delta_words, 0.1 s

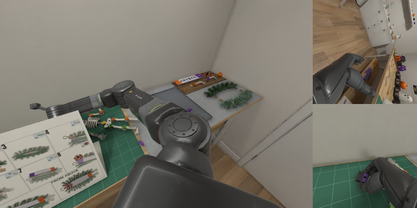R -504 533 446, -45 89 3, 6 0 100, 17, tips 14 24 124, 15 67 125, 7 45 63, -10 43 56, -22 42 51. L -592 454 -510, -93 6 35, 26 -57 78, 96, tips 15 12 123, 21 -106 124, 4 -106 125, -13 -107 122, -28 -104 102. Base. Head -69 41. Camera 556, 1 66 75, 100 -2 0

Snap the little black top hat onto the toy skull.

R right 1 open 3t500498500i500502500m500500500r500500500l501499501 L right 0 tipaway 0 B500500500
